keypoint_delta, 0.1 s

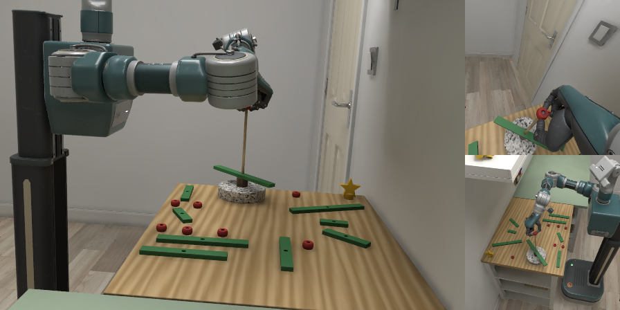R 51 158 1338, -17 96 20, 76 0 65, 8, tips 17 30 106, 18 62 108, 6 44 68, -10 41 60, -21 40 55. Base. Camera 409, 1 21 98, 100 -5 0

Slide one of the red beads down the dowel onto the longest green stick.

R500500498504500504497500498t500501499i501497498m500500500r500500500l500500500 B500500500
